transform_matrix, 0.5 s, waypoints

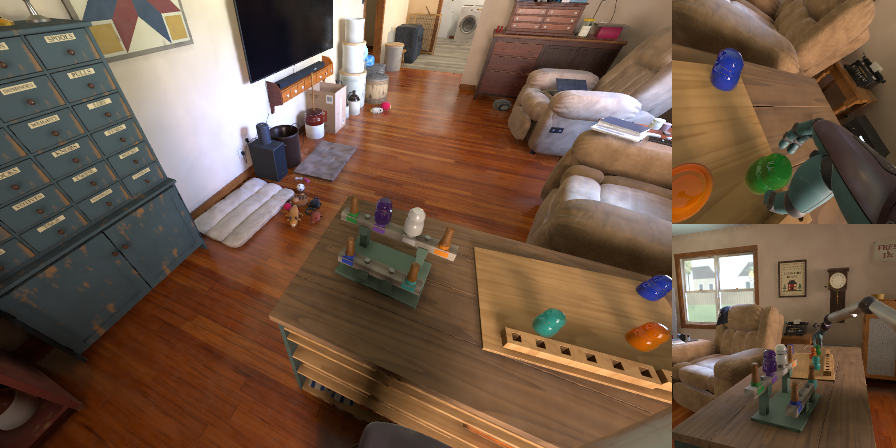R 611 -543 86, 0 0 -100, 71 -70 0, 59, tips 15 11 124, 24 84 125, 6 85 125, -10 40 66, -22 39 59. Base. Camera 18 185 735, 66 30 -69, 41 -91 0
matrix: 0.703 0.712 0.001 0.611 0.712 -0.703 0.001 -0.543 0.002 0.000 -1.000 0.086; gripper: 0.059; thumb: 0.015 0.011 0.124; index: 0.024 0.084 0.125; middle: 0.006 0.085 0.125; ring: -0.010 0.040 0.066; little: -0.022 0.039 0.059
base: 0.000 0.000 0.000

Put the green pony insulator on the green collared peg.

matrix: 0.702 0.712 0.003 0.612 0.712 -0.702 0.000 -0.543 0.002 0.002 -1.000 0.070; gripper: 0.057; thumb: 0.015 0.013 0.124; index: 0.024 0.082 0.125; middle: 0.006 0.081 0.125; little: -0.021 0.039 0.060
